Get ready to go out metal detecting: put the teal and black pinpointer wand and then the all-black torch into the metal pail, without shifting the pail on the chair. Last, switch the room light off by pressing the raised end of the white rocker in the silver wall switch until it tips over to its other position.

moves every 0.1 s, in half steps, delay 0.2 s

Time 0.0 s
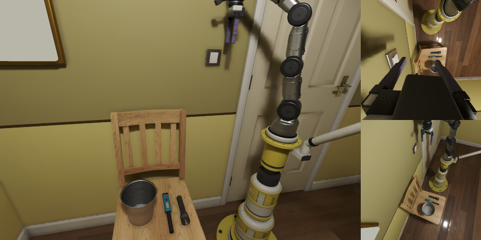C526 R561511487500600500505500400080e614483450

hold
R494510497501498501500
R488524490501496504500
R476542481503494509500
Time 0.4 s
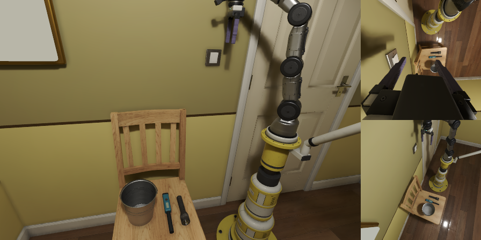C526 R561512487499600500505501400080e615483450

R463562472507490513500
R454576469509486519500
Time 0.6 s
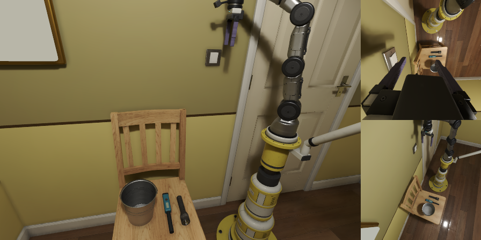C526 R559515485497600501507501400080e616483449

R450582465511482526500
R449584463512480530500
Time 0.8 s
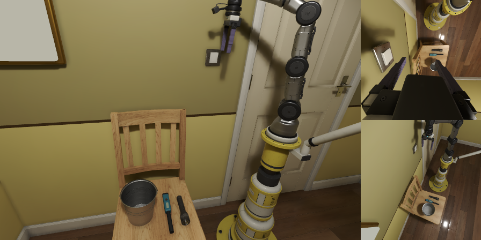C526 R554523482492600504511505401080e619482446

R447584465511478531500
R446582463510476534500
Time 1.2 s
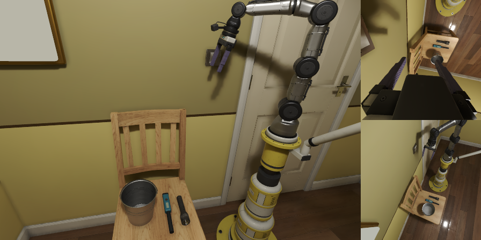C526 R543541474470595509524517404080e629482441

R446582460509474533495
R447582459509472530500
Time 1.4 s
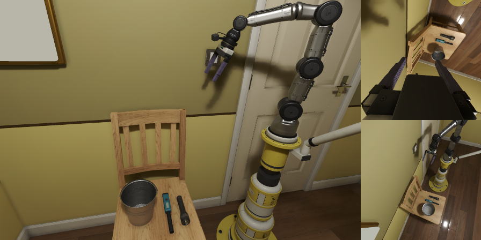C526 R537551470457590510530524408080e631482440

R447580459508472526500
R453578462508474517500
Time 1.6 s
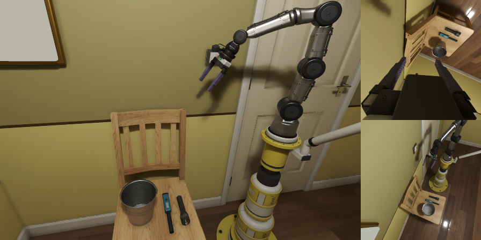C526 R531560465446584508536531412075e631482441

R458574465508476509500
R460574466507476504496
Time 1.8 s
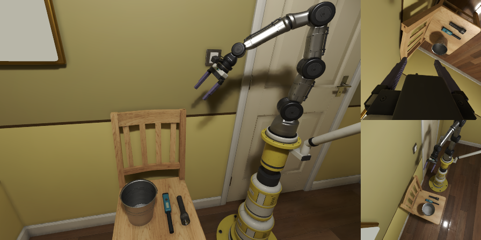C526 R524571460438578504543538419075e623483443

R457578464507474504500
R454584461507472502500e440562507
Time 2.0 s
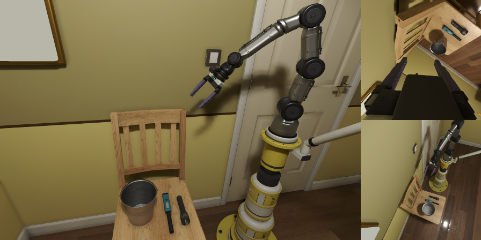C526 R521577457437577501548541422071e620484444

R453588459507472502500e438568504
R453586456508472503496e445576503
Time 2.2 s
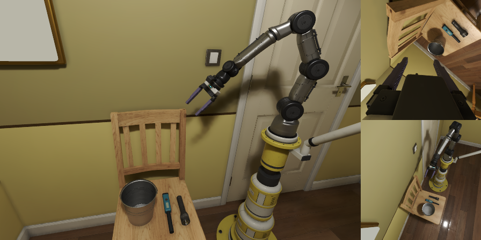C526 R515588452436577496557544430071e610493445

R454584458508470503500e450582500
R454586458508470500500e445580500
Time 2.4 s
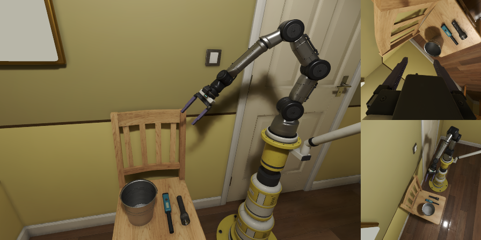C526 R510598448436577492564546438067e603501445

R457588461509470495500
R461592462507470487496
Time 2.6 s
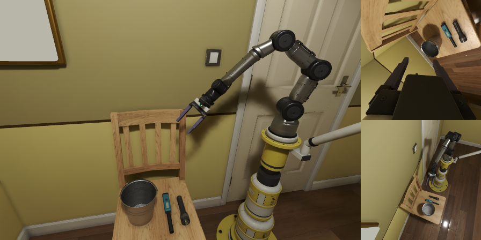C526 R505608443438577488570548447067e597509445

R464594465507470485500
R467596465508470482500
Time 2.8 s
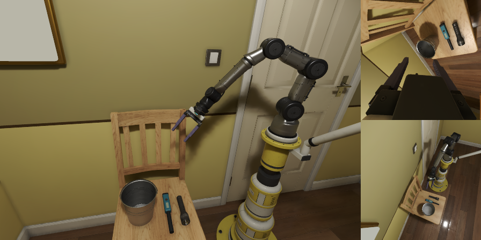C526 R501618439443581484578546457063e587515445

R471598470508472479500
R475600474508472479496
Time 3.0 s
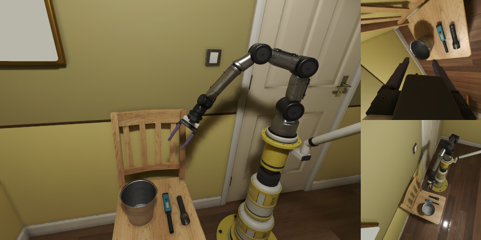C526 R498626436449584481583543465063e582518445

R479600475506472478500
R482600478505472476500
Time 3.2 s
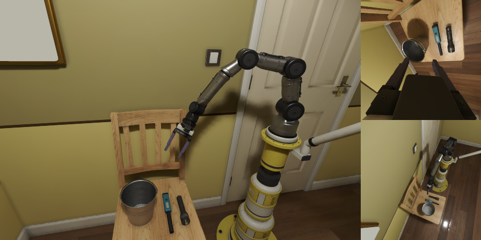C526 R495640432461590478591534479059e564526444

R486604480505474476500
R489604483503474477500
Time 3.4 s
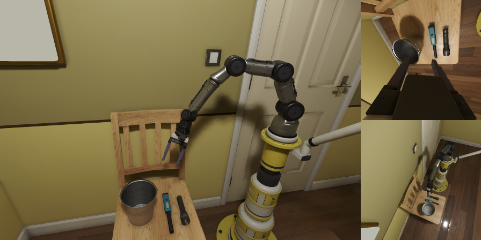C526 R493648430470592477595528487059e558530444

R492604486503476480500
R493604490502478482500
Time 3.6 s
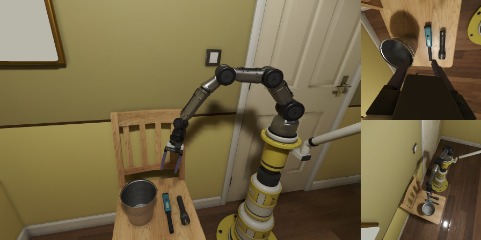C526 R492660428481595476598519497059e549539443

R496604493500480483500
R497604494500482486500
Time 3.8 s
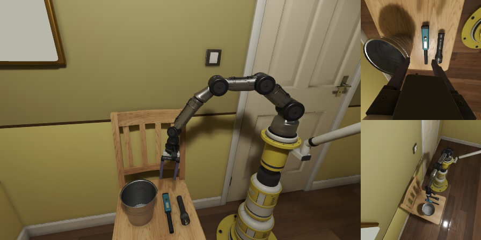C526 R491671427491596475599511506059e543551442

R499600496499484490500
R501588499499490493500
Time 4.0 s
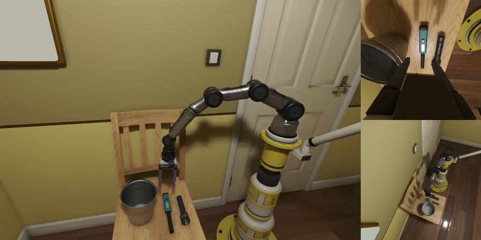C526 R490686426501597475599503516059e538570442

R501566499500496497500
R500542500
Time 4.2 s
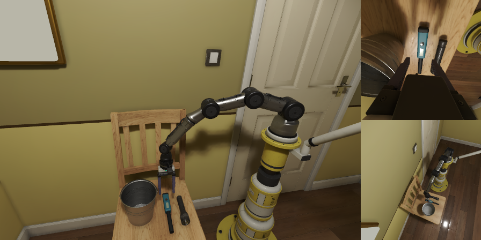C526 R490694426504597475598501519059e537577442

R500520500
hold
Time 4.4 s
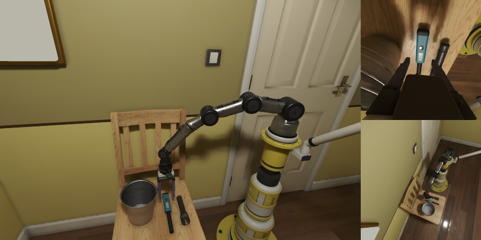C526 R490700426506597475598499520059e537586442

hold
R500512500
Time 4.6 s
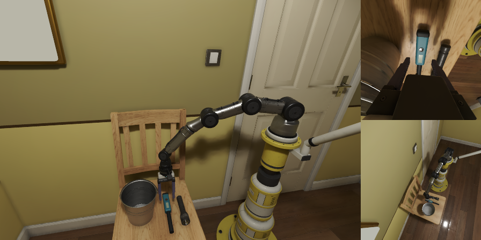C526 R490702426505597475598500520059e538588442

R500526500500500500497
R500538500
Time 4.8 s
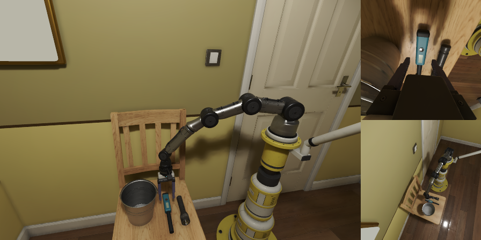C526 R490703426505597475598500520059e538589442

R500546500500500500496
R500544500
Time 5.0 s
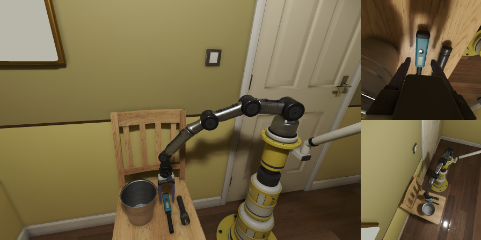C526 R490705426505597475598500520056e538591442

R500534500
R499520501
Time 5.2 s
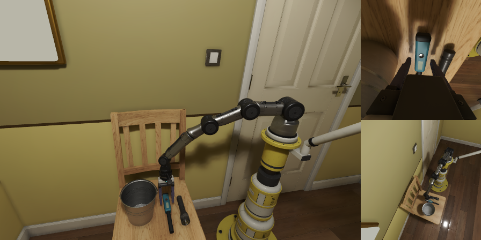C526 R491712426506597475598499520052e539600442

R499512501
hold
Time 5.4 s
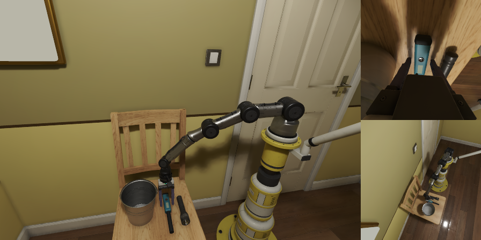C526 R490714426506597475598500520052e540603442

hold
hold
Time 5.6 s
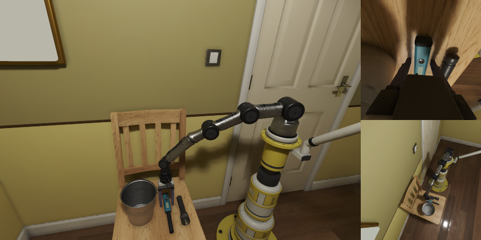C526 R490715426505597475598500520052e540604442

R501500499500500500460
R501500499500500500460
R500500500500500500460
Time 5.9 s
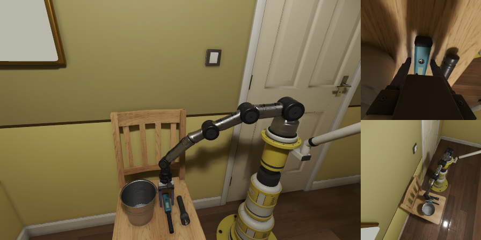C526 R490715426505597475598500520052e540604442

hold
hold
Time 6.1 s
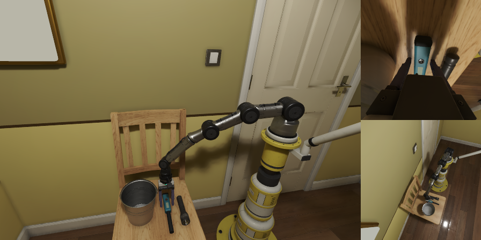C526 R490715426505597475598500520052e540604442

R500500500500500500460
R500500500500500500490
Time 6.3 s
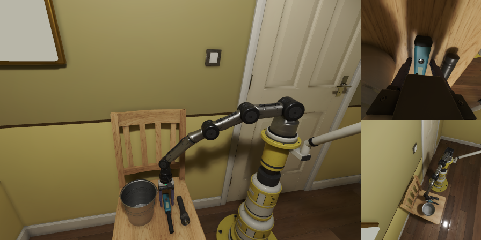C526 R490715426505597475598500520042e540604442

R500500500500500500490
R500500500500500500490
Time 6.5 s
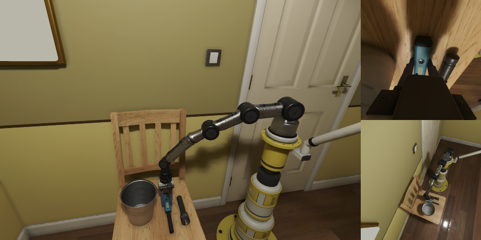C526 R490715426505597475598500520033e540604442

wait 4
R500492500
R503482500
R504460502
